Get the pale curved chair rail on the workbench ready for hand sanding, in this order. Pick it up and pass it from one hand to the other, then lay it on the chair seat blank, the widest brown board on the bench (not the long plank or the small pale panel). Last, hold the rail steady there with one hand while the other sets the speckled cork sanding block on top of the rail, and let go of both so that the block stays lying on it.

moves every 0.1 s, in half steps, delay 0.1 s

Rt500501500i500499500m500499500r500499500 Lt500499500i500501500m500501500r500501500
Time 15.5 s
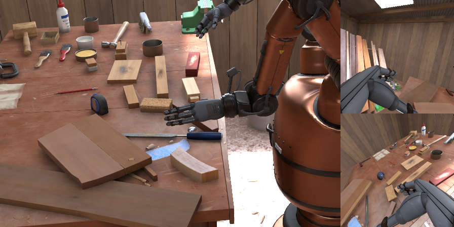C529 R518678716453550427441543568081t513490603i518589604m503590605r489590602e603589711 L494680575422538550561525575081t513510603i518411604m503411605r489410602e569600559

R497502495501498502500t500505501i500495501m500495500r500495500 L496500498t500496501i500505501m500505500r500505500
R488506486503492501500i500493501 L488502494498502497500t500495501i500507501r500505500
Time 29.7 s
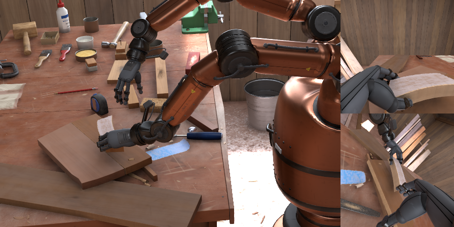C529 R455714665497600497449496414080t513493604i518584606m503586605r490586602e534632691 L441722611461562568591514539044t513491605i517434605m503435605r490436602e532642576

R523526582517480525500
R524526583517478525500
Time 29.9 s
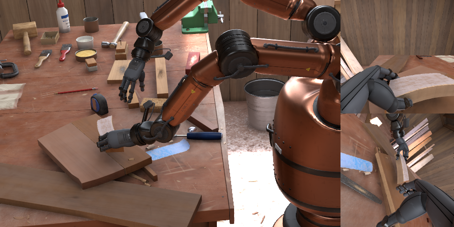C529 R458717676485599505457498410080t513493604i518584606m503586605r490586602e537630699 L441722611461562568591514540044t513491605i517434605m503435605r490436602e532642576

R526526584517478527500
R529528584517478527500
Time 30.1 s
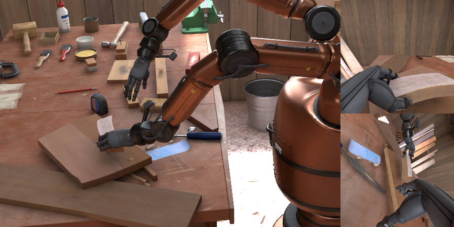C529 R459720683478597509463500407080t513493604i518584606m503586605r490586602e539630703 L441722611461562568591514540044t513491605i517434605m503435605r490436602e532642576

R529528584515480529500
R527526581513480525500
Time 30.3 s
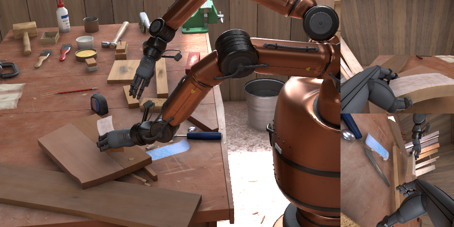C529 R462723693467594512470502405080t513493604i518584606m503586605r490586602e542630711 L441722611461562568591514540044t513491605i517434605m503435605r490436602e532642576

R526524572512482524500
R521520551507486517500
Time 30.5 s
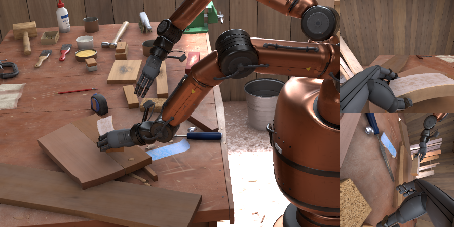C529 R464725702457589514477504403080t513493604i518584606m503586605r490586602e546632720 L441722611461562568591514540044t513491605i517434605m503435605r490436602e532642576

R513512532504492512500
R506504515502496506500
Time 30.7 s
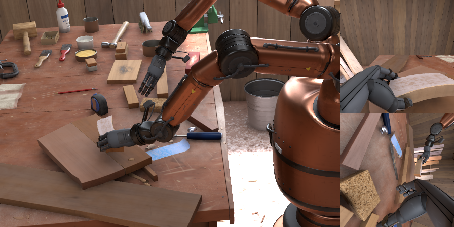C529 R466728708450585514482505402080t513493604i518584606m503586605r490586602e549634726 L441722611461562568591514540044t513491605i517434605m503435605r490436602e532642576

hold
hold
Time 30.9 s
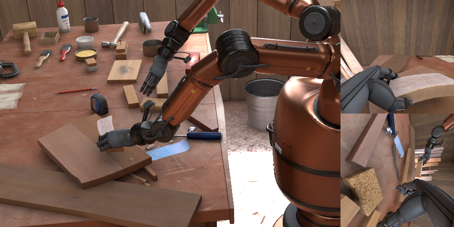C529 R467728710447584513483505402080t513493604i518584606m503586605r490586602e550635728 L441722611461562568591514540044t513491605i517434605m503435605r490436602e532642576

hold
L499506498502502499500
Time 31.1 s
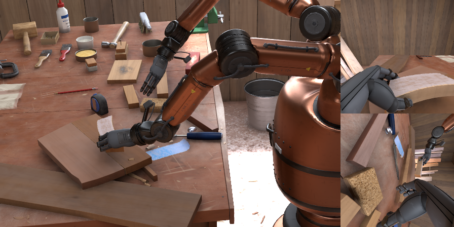C529 R467728710447584513483505402080t513493604i518584606m503586605r490586602e550635728 L441722611461562568591514540044t513491605i517434605m503435605r490436602e532642576

R500500500 L499514498504504499500
R500504500 L498526497506504501500
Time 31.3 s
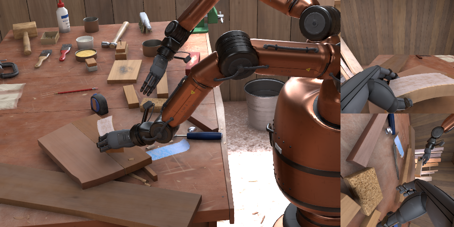C529 R467728710447584513483505402080t513493604i518584606m503586605r490586602e550635728 L441723611462562568591513539044t513491605i517434605m503435605r490436602e531643576

R497510499 L495532496507504500500
R492524503e487520495 L496532498506504498500
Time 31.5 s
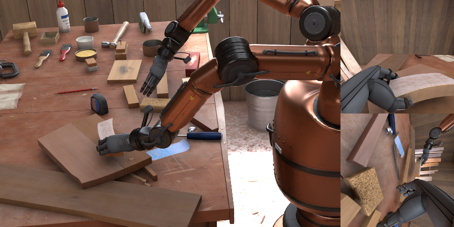C529 R467729710447584513483505402080t513493604i518584606m503586605r490586602e550636728 L440726611463561570592513538044t513491605i517434605m503435605r490436602e531646574

R486540505 L498528497504504499500
R483552504e483554504 L499520498
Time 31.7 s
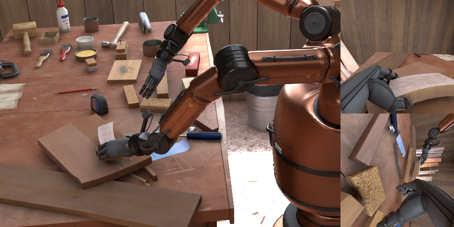C529 R465732710447584513483505402080t513493604i518584606m503586605r490586602e549638727 L440729611465560572593511536044t513491605i517434605m503435605r490436602e530651573

R485554506e487558506 L500514500
R489546505 L501506502
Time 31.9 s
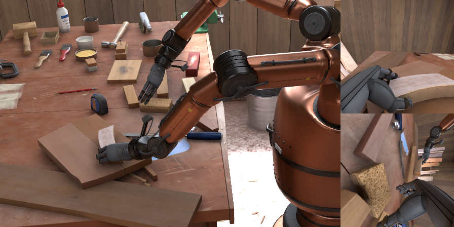C529 R463740711447584513483505402080t513493604i518584606m503586605r490586602e546647728 L439732611465559573593511536044t513491605i517434605m503435605r490436602e530654572

R494536502
R497524499
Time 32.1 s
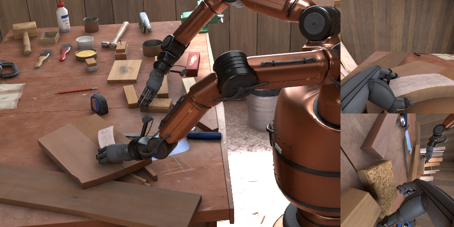C529 R462743711447584513483505402080t513493604i518584606m503586605r490586602e545649728 L440732611465559573593512536044t513490605i518434605m503435605r490436602e530655572

R497516499
hold
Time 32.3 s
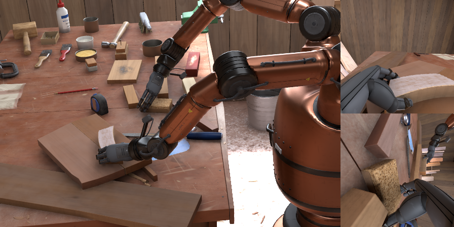C529 R462745711447584513483505402080t513493604i518584606m503586605r490586602e545652728 L440732611465559573593512536044t513491605i518434605m503435605r490436602e530655572

hold
hold
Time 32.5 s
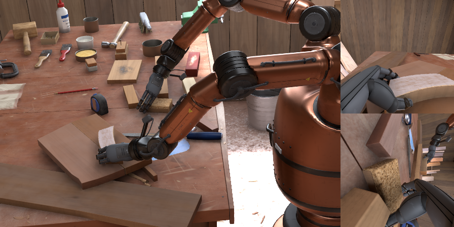C529 R462746711447584513483505402080t513493604i518584606m503586605r490586602e545653728 L440732611465559573593512536044t513490605i518434605m503435605r490436602e530655572

hold
Rt500506500i500498499m500494500r500493500
Rt500513500i500492499m500488500r500487500
Rm500488500r500488500
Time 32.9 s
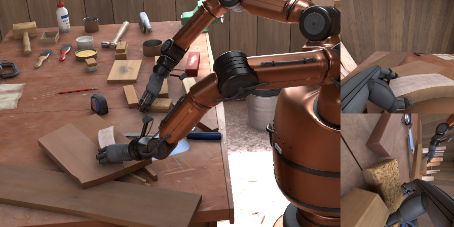C529 R462746711447584513483505402073t513496605i518582607m503582605r490582602e545653728 L440732611465559573593512536044t513490605i518434605m503435605r490436602e530655572

Rt500511500i500494499m500488500r500488500
Rt499500500i500491499m500500499r500495500
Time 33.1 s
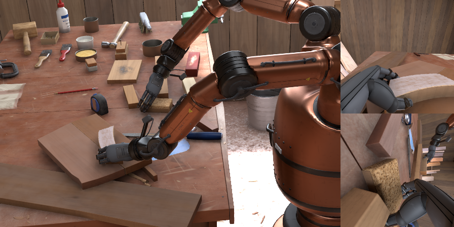C529 R462746711447584513483505402060t513503605i518576606m503576605r490575602e545653728 L440732611465559573593512536044t513490605i518434605m503435605r490436602e530655572

Rt500515500i500495501m500497500r500498500
Rt501531496i499490500m500494499r500498500
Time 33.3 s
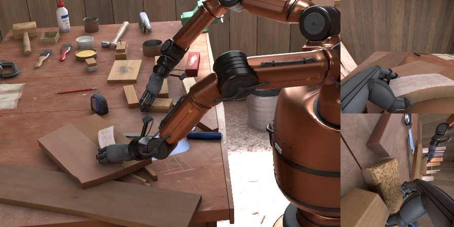C529 R462746711447584513483505402059t513502604i518574606m503574605r489571602e545653728 L440732611465559573593512536044t513490605i518434605m503435605r490436602e530655572

Rt503542490i499483499m500489498r500497500
Rt502539491i499480499m500488498r501495500
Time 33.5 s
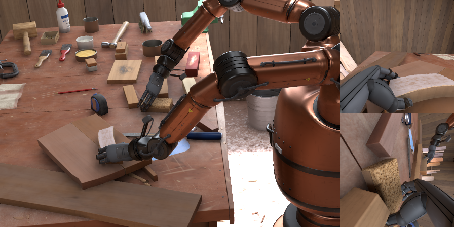C529 R462746711447584513483505402057t513505605i518575606m503575605r489572602e545653728 L440732611465559573593512536044t513490605i518434605m503435605r490436602e530655572

Ri500478498m501485498
Rr501494500
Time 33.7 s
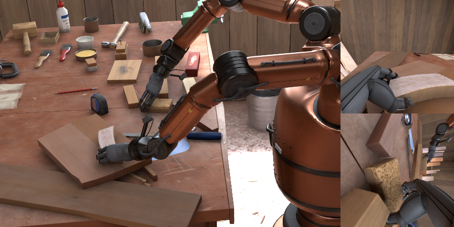C529 R462746711447584513483505402056t514507605i517576606m503575605r489572602e545653728 L440732611465559573593512536044t513490605i518434605m503435605r490436602e530655572

Rt502537490
hold
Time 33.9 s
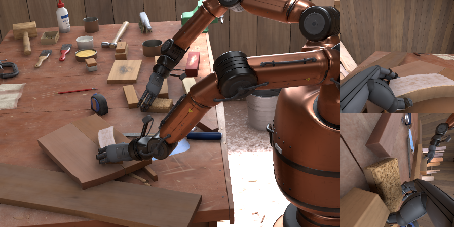C529 R462746711447584513483505402056t514507605i518575606m504575605r489571602e545653728 L440732611465559573593512536044t513491605i518434605m503435605r490436602e530655572

Rr501499500
R500496500r501503500
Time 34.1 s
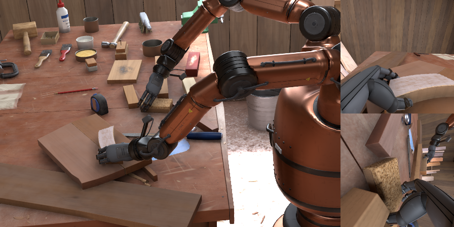C529 R462746711447584513483505402056t514507605i518575606m504575605r489568602e545653728 L440732611465559573593512536044t513490605i518434605m503435605r490436602e530655572

R502484499
R501470497r501499500
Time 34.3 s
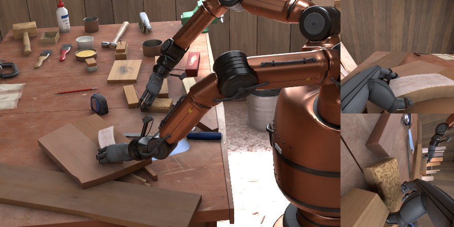C529 R462745711447584513483505402056t513507605i519576606m504576605r489570602e545652728 L440732611465559573593512536044t513491605i518434605m503435605r490436602e530655572

R497452492500504500500r501496499
R491440484500506500500
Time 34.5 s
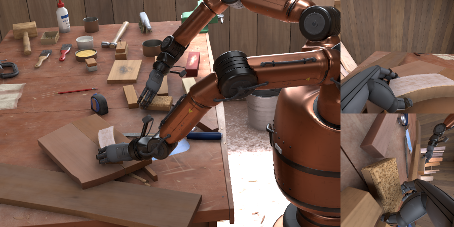C529 R462740710447584514482505402056t513507605i519575606m504576605r490568602e545647727 L440732611465559572593512536044t513491605i518434605m503435605r490436602e530655572

R480436465500512500500r500501500
R471440444500518500500r500505500
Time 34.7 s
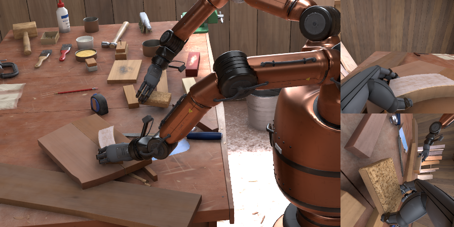C529 R461735709448584515480505402056t513507605i518575606m504576605r490567602e546645727 L440732611465559572593512536044t513490605i518434605m503435605r490436602e530655572

R462448424500524500500t502537491m499485498r500503500
R456454411500528500500r500498500 L502502499
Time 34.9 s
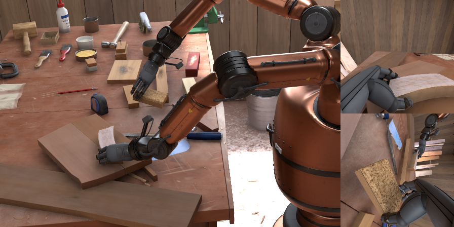C529 R457729702449584519472505404056t513507605i518575606m504576605r490570602e545639723 L440732611465559572593512536044t513491605i518434605m503435605r490436602e530655572

R452458407498530501500i499478498r500495500
R453464404498530501500
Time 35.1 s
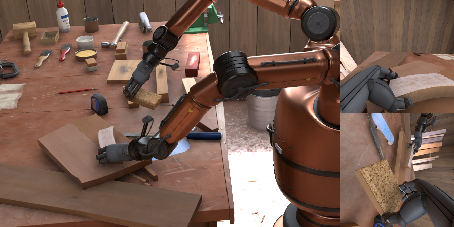C529 R452724692452584525462505408056t513507605i518575606m503576605r490569602e542635716 L440732611465559573593512536044t513491605i518434605m503435605r490436602e530655572

R453470401500528500500r500502500
R454472398500526500500
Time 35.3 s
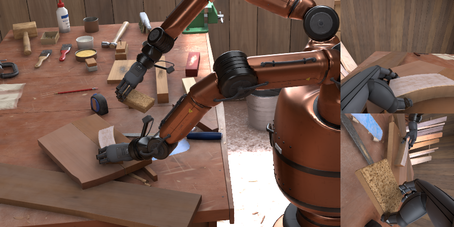C529 R448721682455584530452505412056t513507605i518575606m503576605r490566602e539632707 L440732611465559572593512536044t513491605i518434605m503435605r490436602e530655572

R455476400500526500500
R456480401500526500500r499500500
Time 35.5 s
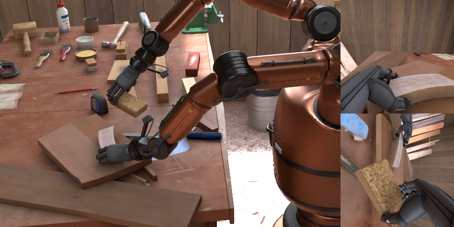C529 R443718672458584534444505418056t513507605i518575606m503575605r490569602e536630693 L440732611465559573593512536044t513491605i518434605m503435605r490436602e530655572

R455482400500526500500r500497500e498536319
R456482401501524502500e506564330
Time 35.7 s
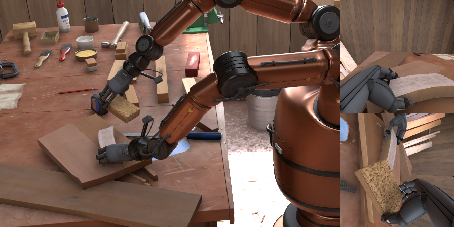C529 R438717661462584538436506424056t513507605i518575606m503575605r489569602e534631675 L440732611465559573593512536044t513491605i518434605m503435605r490436602e530655572

R458482405501522502500r500501500e513586367
R464486416501520502500e506598413
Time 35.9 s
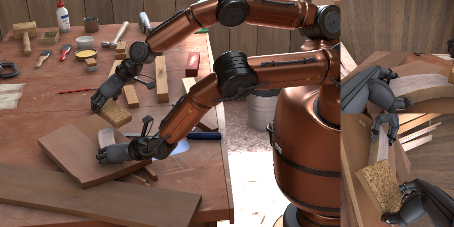C529 R433715651465584541430506429056t513507605i518575606m503575605r490567602e535638656 L440732611465559573593512536044t513491605i518434606m503435605r490436602e530655572

R473492436501516502500 L501502502
R483498458498510501500
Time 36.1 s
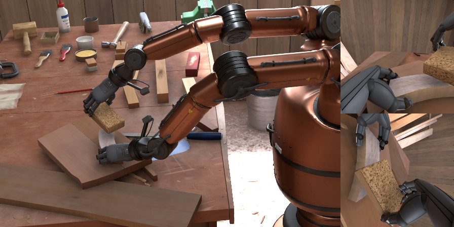C529 R430714642468584544425506434056t513507605i518575606m503575605r489569602e535649646 L440732611465559573593512536044t513491605i518434606m503435605r490436602e530655572

R492500481498506501500r500498500
hold
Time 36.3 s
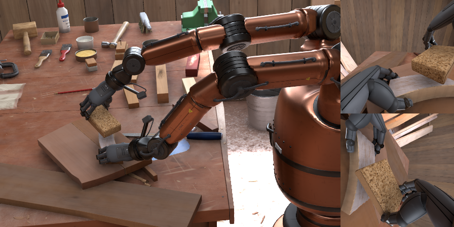C529 R429714638469584545423505437056t513507605i518575606m503575605r489569602e535656645 L440732611465559573593512536044t513491605i518434605m503435605r490436602e530655572

L502502499
Rr500502500
